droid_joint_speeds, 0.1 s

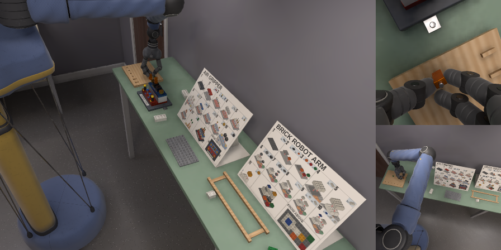R joints 87 22 -116 89 -64 3 24, 751 -64 60, -10 3 -99, -69 72 9, 2, tips 0 -14 176, 15 16 178, -15 5 176. Torso joints 911. Base. Camera -207 -1364 1004, 54 54 -65, 73 -69 4

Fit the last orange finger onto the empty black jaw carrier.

[0.14, 0.04, 0.02, 0.13, -0.08, 0.08, -0.09, 1.00, 0.000, 0.000, 0.000, 0.000, 0.000, 0.000, 0.000, 0.000, 0.000, -0.004, 0.000, 0.000, 0.00]
